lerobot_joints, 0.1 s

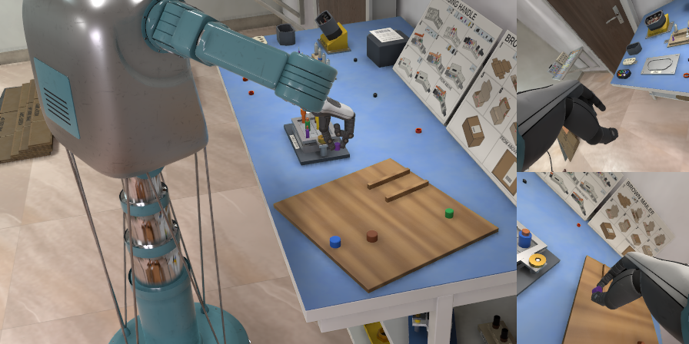R joints 55 79 -88 135 20 -75 102, 352 -357 112, 0 0 -100, 87 -49 0, 3, tips 15 33 124, 16 58 126, 7 44 66. L joints 72 101 -76 123 56 -62 64, 378 498 248, 0 0 -100, -87 -50 0, 26, tips 15 -18 124, 15 -75 125, 7 -43 74. Torso joints 423. Base. Camera -668 -1409 949, 51 69 -52, 77 -63 -8
{"right_j1.pos": 55.0, "right_j2.pos": 79.2, "right_j3.pos": -88.0, "right_j4.pos": 134.8, "right_j5.pos": 20.5, "right_j6.pos": -75.1, "right_j7.pos": 102.1, "right_grip.pos": 3, "right_thumb_x.pos": 15.1, "right_thumb_y.pos": 33.3, "right_thumb_z.pos": 124.5, "right_index_x.pos": 15.8, "right_index_y.pos": 58.1, "right_index_z.pos": 125.5, "right_middle_x.pos": 6.7, "right_middle_y.pos": 44.2, "right_middle_z.pos": 65.9, "left_j1.pos": 71.5, "left_j2.pos": 100.5, "left_j3.pos": -75.6, "left_j4.pos": 123.3, "left_j5.pos": 56.5, "left_j6.pos": -62.2, "left_j7.pos": 63.7, "left_grip.pos": 27, "left_thumb_x.pos": 14.7, "left_thumb_y.pos": -18.1, "left_thumb_z.pos": 124.2, "left_index_x.pos": 14.9, "left_index_y.pos": -75.1, "left_index_z.pos": 125.3, "left_middle_x.pos": 6.6, "left_middle_y.pos": -43.3, "left_middle_z.pos": 74.4, "t1.pos": 423.5, "forward.pos": 0.0, "left.pos": 0.0, "turn_left.pos": 0.0}

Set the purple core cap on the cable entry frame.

{"right_j1.pos": 59.3, "right_j2.pos": 64.4, "right_j3.pos": -88.7, "right_j4.pos": 133.4, "right_j5.pos": 22.9, "right_j6.pos": -88.2, "right_j7.pos": 105.1, "right_grip.pos": 1, "right_thumb_x.pos": 16.2, "right_thumb_y.pos": 40.5, "right_thumb_z.pos": 122.3, "right_index_x.pos": 16.7, "right_index_y.pos": 52.2, "right_index_z.pos": 123.8, "right_middle_x.pos": 6.6, "right_middle_y.pos": 44.1, "right_middle_z.pos": 66.6, "left_j1.pos": 71.4, "left_j2.pos": 100.5, "left_j3.pos": -75.8, "left_j4.pos": 123.2, "left_j5.pos": 56.4, "left_j6.pos": -62.0, "left_j7.pos": 63.7, "left_grip.pos": 27, "left_thumb_x.pos": 14.7, "left_thumb_y.pos": -18.1, "left_thumb_z.pos": 124.2, "left_index_x.pos": 14.9, "left_index_y.pos": -75.1, "left_index_z.pos": 125.3, "left_middle_x.pos": 6.6, "left_middle_y.pos": -43.3, "left_middle_z.pos": 74.4, "t1.pos": 424.4, "forward.pos": 0.0, "left.pos": 0.0, "turn_left.pos": 0.0}
